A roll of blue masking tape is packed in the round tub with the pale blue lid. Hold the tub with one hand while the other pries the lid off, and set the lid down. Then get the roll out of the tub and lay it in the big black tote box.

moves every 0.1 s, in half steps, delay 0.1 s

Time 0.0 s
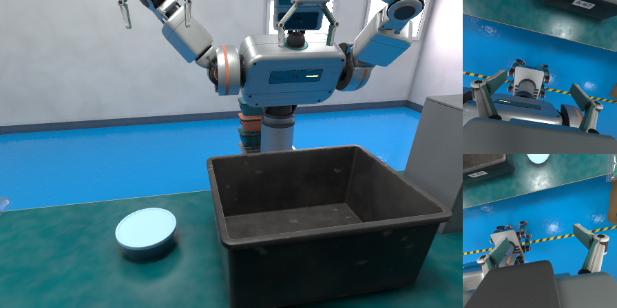C526 R448508457500600500401500484144e430481529 L554523479500600500401500483144e630492492

hold
R497506500497498500500 L499504499500504500500
R493518501492496500500 L493512496497508500500
R484540504483490500500 L486528492494518503500
R473566507473484499500 L476544484492530503500
R466586506466480497500 L470558479489540503500
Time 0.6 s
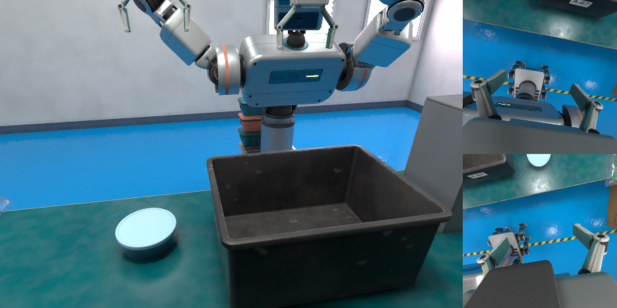C526 R446513458500600492402498479144e421488532 L553527478499600498400499492144e630494490

R463596503460478497500 L467566476486546503500
R467598493460478497500 L466568475484548504500
R473596479463482497500e412676491 L469570475484548504500
R483590466470486499500 L469566475486544506500
R490580453476490499500 L472560477487540504500e500546472
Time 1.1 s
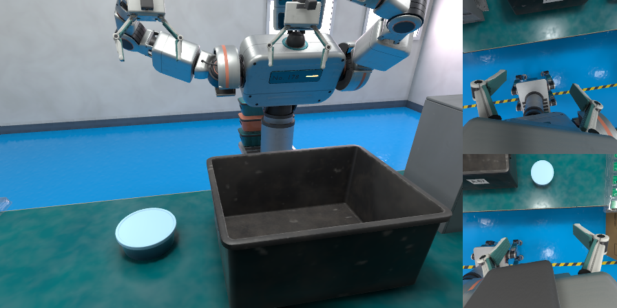C526 R439533455505594466406493467144e400523534 L546541472494599489403497525144e630503484

R494570446482494499500e476604462 L473554479489538503500e500546475
R500570432484498499500e486584460 L473554482487538504500
R503576415487500499500 L470560479486540506500
R507582397489502497500 L469564477484540510500
R509584384487504496500 L470564476483538514500
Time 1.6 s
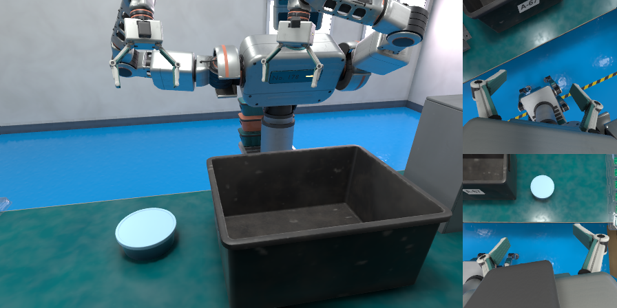C526 R439549440508589455407491466144e396541526 L540553468487597482414498552144e630513479

R510584380487504496500 L472558477480536520500
R511582381487504496500 L472552480477532523500
R510580383 L473548482476526527500
R510580385496500499500 L475546483476522533500
R510578391504496501500 L476544484476520535500e554602480
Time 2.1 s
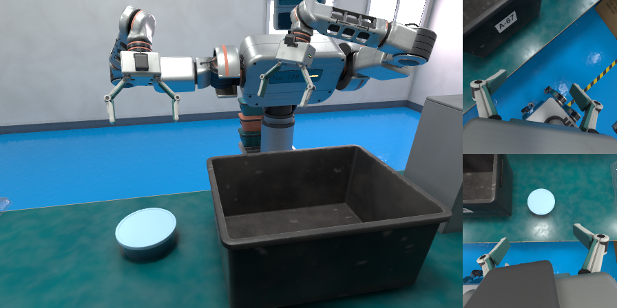C526 R441564418509586450406491468144e397548517 L534563464469591473427495569144e635524475

R510576397510492504500 L477540483475518540500
R510572405518488507500 L476538484476516541500
R510570411525484509500 L477538483475514542500e565600503
R511566418533480513500 L477538486475514542500e566594510
R513564422537478514500e576484384 L479538487475516542500e568584517
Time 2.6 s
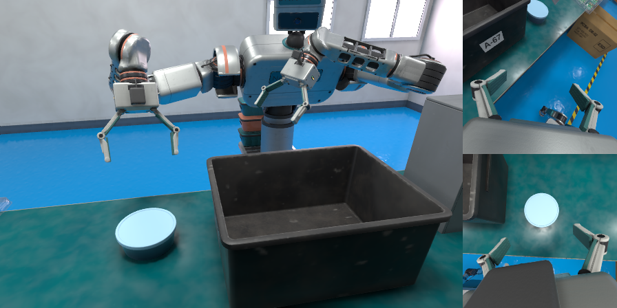C526 R444581396510592463410493458144e409561489 L529572460439570463440490579144e649549472

R514564424540476517500e584462388 L479538487475516542500e562598520
R513562425540476517500e592446391 L479538487475516542500e555618527
R510556431538476516500e600438397 L480536489475516542500e545638537
R507550436534478514500e608438407 L480536489475516542500
R503538449525484511500e599450424 L480536489475516542500
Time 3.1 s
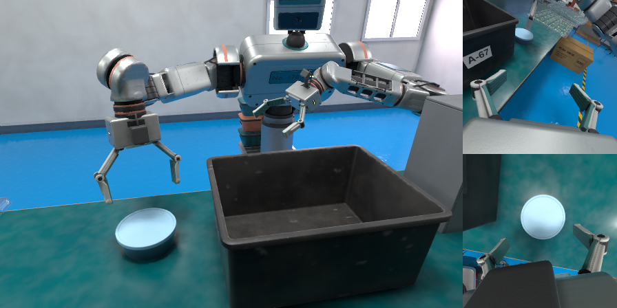C526 R447593381504600492419498441144e429551466 L524580457418542461453489587144e660573478

R501528465517488508500 L480538489475514542500e520656568
R500516480510494504500 L479536487475514542500e510648575
L480538486475514542500e503634576
L480536486475514542500
L483538489475516542500
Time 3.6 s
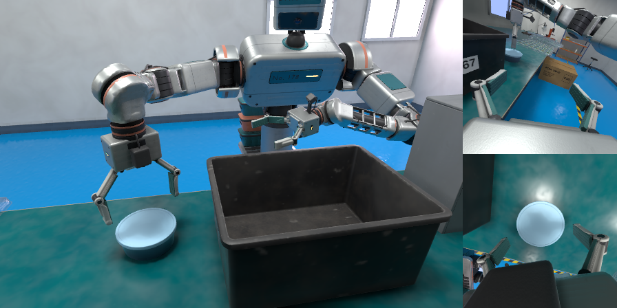C526 R447597376500600500423501437144e440547459 L520588454406509466465492593144e662601492

L483534492475514540500
L486532492477512537500
L489524494483510528500
L493516496489506520500
L497508497493504513500
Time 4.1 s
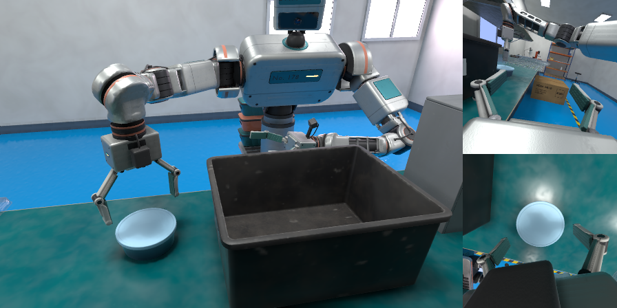C526 R447597376500600500423500437144e440547459 L517594453405482475474499597144e658612499

L499504499
hold
hold
hold
R500508500
R500520500
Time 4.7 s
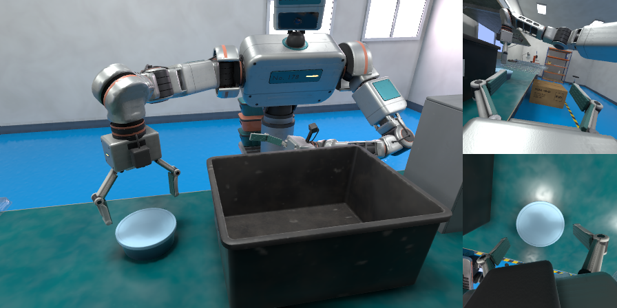C526 R447597376500600500423500437144e440547459 L517594453405479476475500597144e658613500

R500540500
R500554500
R501558501
R503554500
R503544500
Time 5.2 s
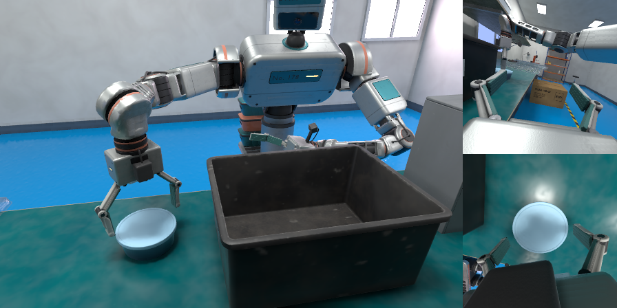C526 R447607376500600500423500437144e439553460 L517594453405479476475500597144e658613500

R500536500
R499524499
hold
R500506500
hold
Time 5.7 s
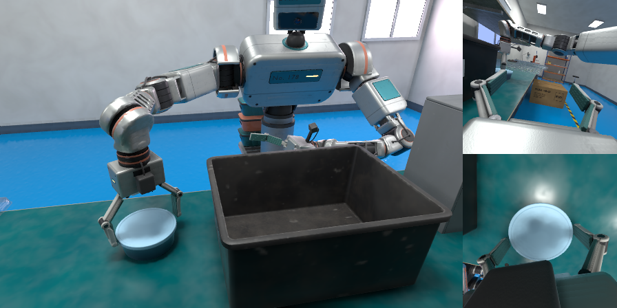C526 R447612376500600500423500437144e439555460 L517594453405479476475500597144e658613500

hold
hold
R500500500500500500480
hold
hold
hold
